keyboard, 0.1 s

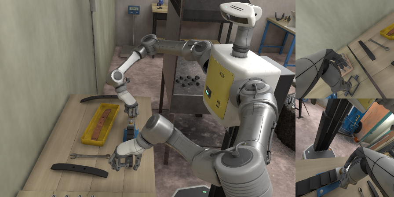R -56 791 1116, 0 100 -1, 72 -1 -69, 8, tips 17 33 122, 18 68 124, 7 46 80, -11 44 71. L -47 706 659, 0 100 0, 100 0 2, 50, tips 13 -17 134, 26 -84 135, 7 -84 135, -11 -44 72. Base. Camera 939, 3 52 86, 100 -5 0

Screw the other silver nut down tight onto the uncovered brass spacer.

R> s1 q1 x6 thumb 0 3 0 L> s1
